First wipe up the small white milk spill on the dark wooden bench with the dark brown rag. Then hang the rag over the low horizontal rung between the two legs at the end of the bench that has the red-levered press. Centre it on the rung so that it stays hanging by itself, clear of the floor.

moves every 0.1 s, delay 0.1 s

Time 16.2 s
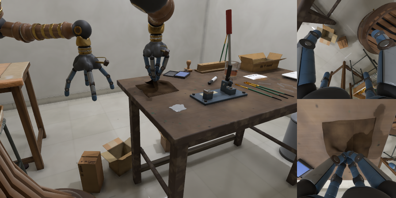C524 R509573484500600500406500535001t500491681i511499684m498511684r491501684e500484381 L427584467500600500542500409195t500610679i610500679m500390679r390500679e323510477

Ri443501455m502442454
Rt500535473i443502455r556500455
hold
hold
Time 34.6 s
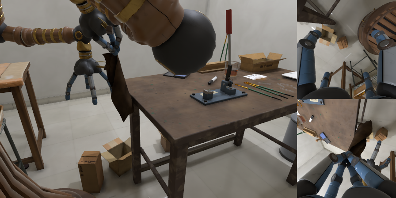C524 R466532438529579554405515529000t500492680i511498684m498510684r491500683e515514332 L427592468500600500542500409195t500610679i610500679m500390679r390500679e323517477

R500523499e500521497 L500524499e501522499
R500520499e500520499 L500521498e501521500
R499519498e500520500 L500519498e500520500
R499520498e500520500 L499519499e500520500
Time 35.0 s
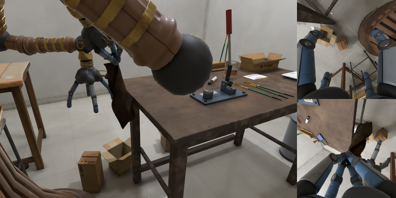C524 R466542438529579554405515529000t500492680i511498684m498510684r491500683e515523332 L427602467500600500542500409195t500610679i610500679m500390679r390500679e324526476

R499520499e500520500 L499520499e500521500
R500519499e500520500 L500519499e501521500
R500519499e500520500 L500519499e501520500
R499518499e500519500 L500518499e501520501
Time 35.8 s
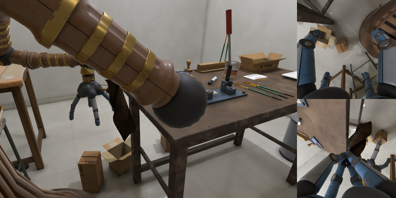C524 R466560438529579554405515529000t500492680i511498684m498510684r491500683e515540332 L427620467500600500542500409195t500610679i610500679m500390679r390500679e324544476

R500519499e500520500 L500519499e501521500
R499518499e500519501 L500519500e500520500
R499518499e500519500 L500518500e500520500
R499518499e500519500 L499517499e500519501
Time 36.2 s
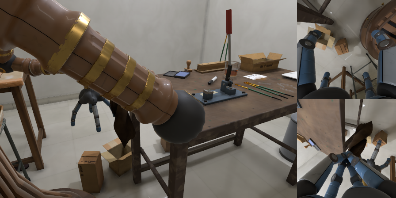C524 R466568438529579554405515529000t500492680i511498684m498510684r491500683e514549332 L427628468500600500541500409195t500610679i610500679m500390679r390500679e324553476

R500516499e501519501 L499516499e500519501
R500512499e501517503 L500512499e501519502
R499507499e501511503 L500507499e501512502
hold
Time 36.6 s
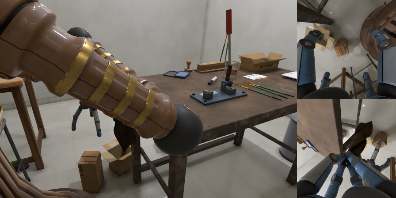C524 R466574438529579554405515529000t500492680i511498684m498510684r491500683e515556333 L427634467500600500542500409195t500610679i610500679m500390679r390500679e324560477

hold
R500500498
hold
hold
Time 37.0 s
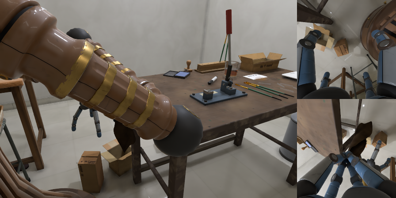C524 R466574438529579554405515529000t500492680i511498684m498510684r491500683e515556333 L427634467500600500542500409195t500610679i610500679m500390679r390500679e324560477

hold
hold
hold
hold
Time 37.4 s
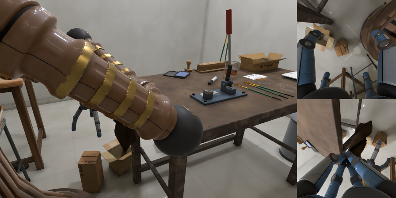C524 R466574438529579554405515529000t500492680i511498684m498510684r491500683e515556333 L427634467500600500542500409195t500610679i610500679m500390679r390500679e324560477

hold
hold
hold
hold
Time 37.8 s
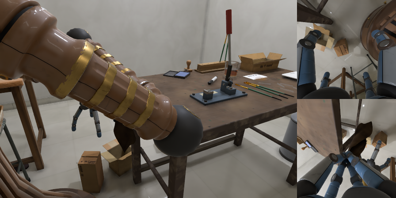C524 R466574438529579554405515529000t500492680i511498684m498510684r491500683e515556333 L427634467500600500542500409195t500610679i610500679m500390679r390500679e324560477

hold
hold
hold
hold
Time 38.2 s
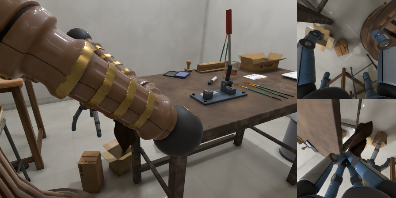C524 R466574438529579554405515529000t500492680i511498684m498510684r491500683e515556333 L427634467500600500542500409195t500610679i610500679m500390679r390500679e324560477

hold
hold
hold
hold
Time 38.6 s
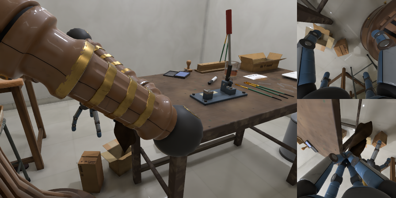C524 R466574438529579554405515529000t500492680i511498684m498510684r491500683e515556333 L427634467500600500542500409195t500610679i610500679m500390679r390500679e324560477

hold
hold
R502518498504501498500
R505539496507502496500
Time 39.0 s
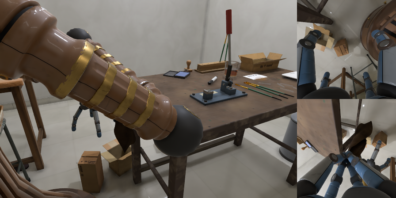C524 R467577438531578555406516530000t500492680i511498684m499510684r491500683e514557330 L427634467500600500542500409195t500610679i610500679m500390679r390500679e324560477

R507549495508502495500
R508550496508502495500
R510552497509502494500
R512552498509502493500
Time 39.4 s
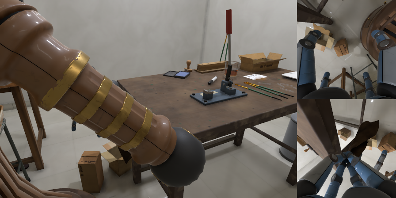C524 R471599438539567563408520535000t500492680i511498684m499510684r491500683e512563316 L427634467500600500542500409195t500610679i610500679m500390679r390500679e324560477

R514551499509503493500
R516550501509503492500
R520549503510503490500
R524547505510503489500
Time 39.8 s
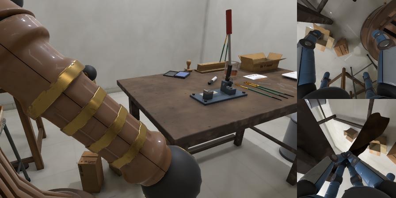C524 R479620439550553569413526543000t500492680i511498684m499510684r491500683e508567310 L427634467500600500542500409195t500610679i610500679m500390679r390500679e324560477

R528542509509503487500
R532537512509504486500
R536529515509504485500e485511517
R538522517508504484500e486509522
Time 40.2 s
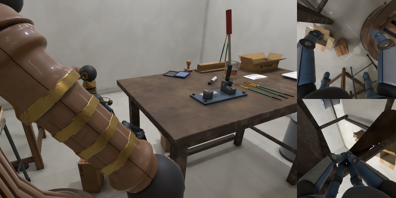C524 R493636445562532571423537551000t500492680i511498684m499510684r491500683e501573314 L427634467500600500542500409195t500610679i610500679m500390679r390500679e324560477

R539515517506505484500
R539510516505505484500
R541505515505505483500
R541501514504506483500
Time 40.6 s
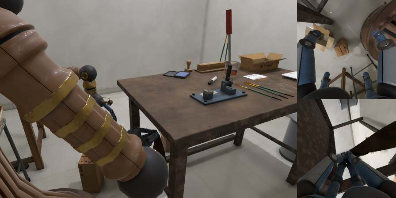C524 R512640452573509568438550560000t500492680i511498684m499510684r491500683e495576325 L427634467500600500542500409195t500610679i610500679m500390679r390500679e324560477

R541496513503506483500
R540492511502506483500
R540489509501506484500
R540485508500507484500
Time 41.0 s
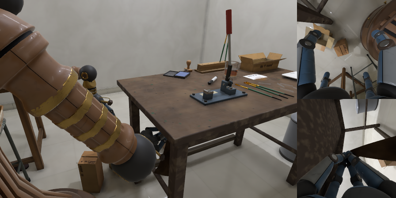C524 R530637457578487561457561567000t500492680i511498684m498510684r491500683e490576338 L427634467500600500542500409195t500610679i610500679m500390679r390500679e324560477

R536483506500507485500
R529483504500506488500
R517489502500504493500
R506495500
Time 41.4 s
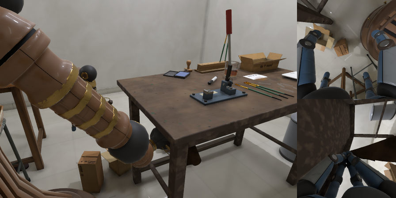C524 R542631459579474555474568569000t500492680i511498684m498510684r491500683e486574349 L427634467500600500542500409195t500610679i610500679m500390679r390500679e324560477

hold
hold
hold
hold
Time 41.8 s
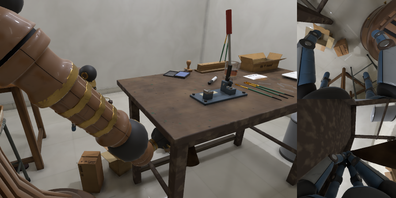C524 R543631459579474555475568569000t500492680i511498684m498510684r491500683e486574349 L427634467500600500542500409195t500610679i610500679m500390679r390500679e324560477

R500499500
R501499500
hold
hold
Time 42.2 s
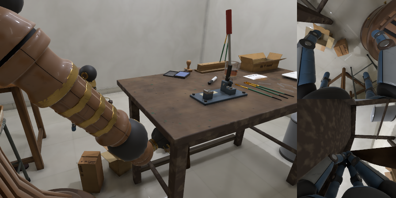C524 R543631459579474555475568569000t500492680i511498684m498510684r491500683e486574349 L427634467500600500542500409195t500610679i610500679m500390679r390500679e324560477

hold
hold
hold
hold
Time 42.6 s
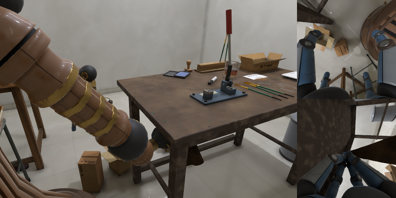C524 R543631459579474555475568569000t500492680i511498684m498510684r491500683e486574349 L427634467500600500542500409195t500610679i610500679m500390679r390500679e324560477

hold
hold
hold
hold
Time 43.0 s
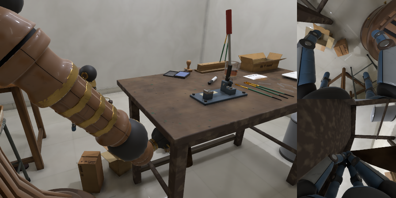C524 R543631459579474555475568569000t500492680i511498684m498510684r491500683e486574349 L427634467500600500542500409195t500610679i610500679m500390679r390500679e324560477

hold
hold
hold
hold
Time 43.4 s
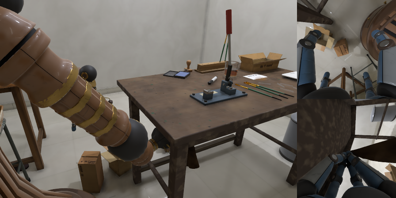C524 R543631459579474555475568569000t500492680i511498684m498510684r491500683e486574349 L427634467500600500542500409195t500610679i610500679m500390679r390500679e324560477

hold
hold
hold
hold
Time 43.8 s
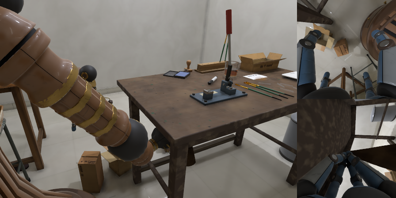C524 R543631459579474555475568569000t500492680i511498684m498510684r491500683e486574349 L427634467500600500542500409195t500610679i610500679m500390679r390500679e324560477

hold
hold
hold
hold
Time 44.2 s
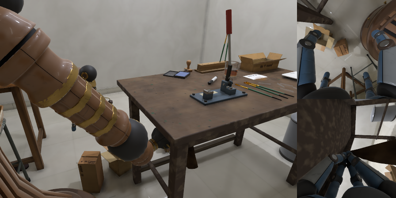C524 R543631459579474555475568569000t500492680i511498684m498510684r491500683e486574349 L427634467500600500542500409195t500610679i610500679m500390679r390500679e324560477

hold
hold
hold
hold
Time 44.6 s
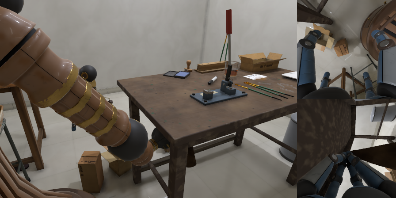C524 R543631459579474555475568569000t500492680i511498684m498510684r491500683e486574349 L427634467500600500542500409195t500610679i610500679m500390679r390500679e324560477

hold
hold
hold
hold
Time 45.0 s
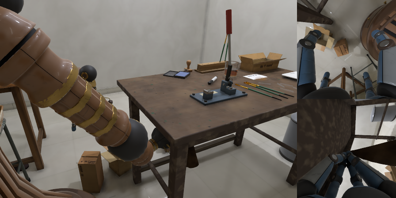C524 R543631459579474555475568569000t500492680i511498684m498510684r491500683e486574349 L427634467500600500542500409195t500610679i610500679m500390679r390500679e324560477

hold
hold
hold
hold
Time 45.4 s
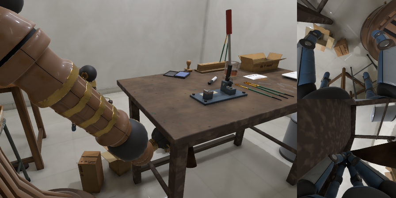C524 R543631459579474555475568569000t500492680i511498684m498510684r491500683e486574349 L427634467500600500542500409195t500610679i610500679m500390679r390500679e324560477

hold
hold
hold
hold
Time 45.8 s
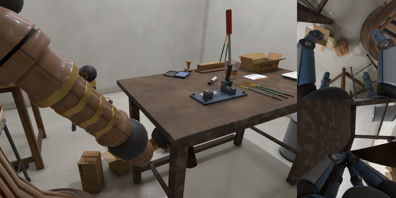C524 R543631459579474555475568569000t500492680i511498684m498510684r491500683e486574349 L427634467500600500542500409195t500610679i610500679m500390679r390500679e324560477

hold
hold
hold
hold
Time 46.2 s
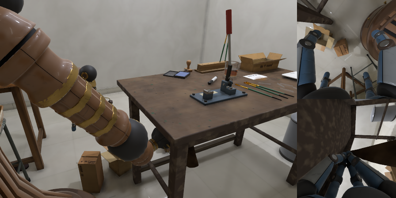C524 R543631459579474555475568569000t500492680i511498684m498510684r491500683e486574349 L427634467500600500542500409195t500610679i610500679m500390679r390500679e324560477

R494518495497500504500
R487538490494501508500e487507500
R483547488493501510500
R482548488493501512500
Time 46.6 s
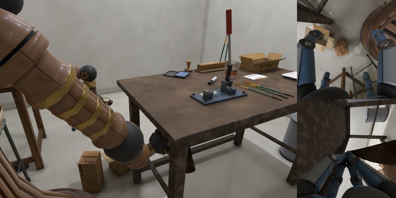C524 R539645456582485556469570565000t500492680i511498684m498510684r491500683e481577349 L427634467500600500542500409195t500610679i610500679m500390679r390500679e324560477

R480548487493502513500
R479547486492502513500
R477546486491502513500
R474544485491502513500
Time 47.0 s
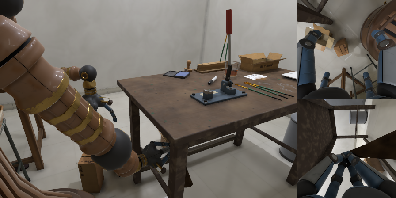C524 R530667451584507554457570558000t500492680i511498684m498510684r491500683e473581347 L427634467500600500542500409195t500610679i610500679m500390679r390500679e324560477

R468540484491502514500
R464536483491502515500
R461533483492502516500e498508481
R461530483493501516500e499507482
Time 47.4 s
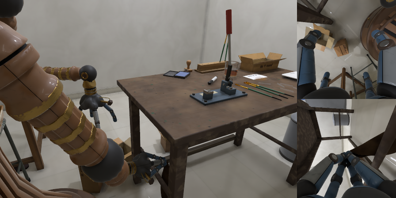C524 R514685443581532549444565551000t500492680i511498684m498510684r491500683e470585340 L427634467500600500542500409195t500610679i610500679m500390679r390500679e324560477

R462526485494500516500
R463524486495500516500
R465523488495500515500
R469524489496500515500
